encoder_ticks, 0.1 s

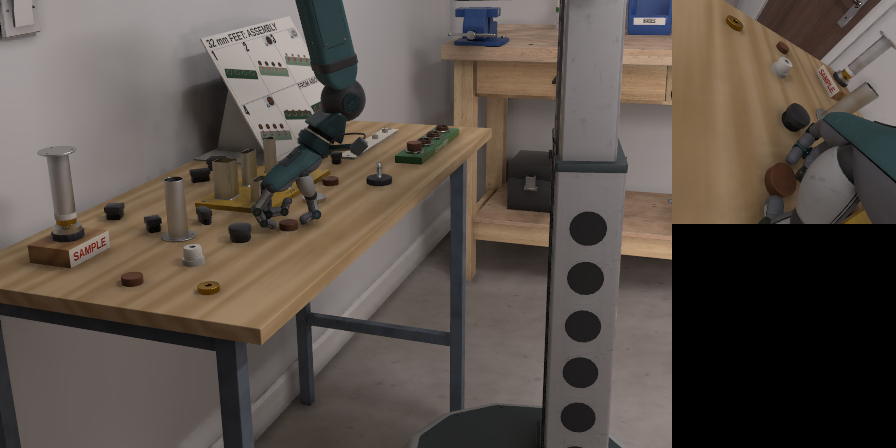R joints -33 82 110 -50 0, 399 240 0, 0 0 -100, 84 55 0, 26, tips 16 19 107, 16 75 107, 6 44 74. Torso joints 889. Base. Camera 8 1684 504, 20 -93 -32, -98 -20 -4
1670,2982,3305,1480,2049,26,16,19,107,16,75,107,6,44,74,889,0,0,2048

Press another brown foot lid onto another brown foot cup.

1670,2982,3305,1480,2049,11,18,31,107,17,63,107,7,44,74,889,0,0,2048
